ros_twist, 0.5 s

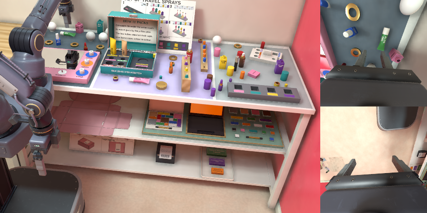R 310 -309 928, 0 0 -100, 0 100 0, 110. L 36 801 874, 5 -1 -100, -1 100 -1, 42. Base. Camera 693 -1064 1749, -4 79 -61, 100 8 5

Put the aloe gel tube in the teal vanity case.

right_twist: {linear: {x: -0.001, y: 0.000, z: 0.000}, angular: {x: 0.00, y: 0.00, z: 0.00}}
right_gripper: {position: 0.110}
left_twist: {linear: {x: -0.077, y: 0.067, z: -0.024}, angular: {x: 0.01, y: 0.20, z: -0.21}}
left_gripper: {position: 0.042}
cmd_vel: {linear: {x: 0.000, y: 0.000}, angular: {z: 0.000}}
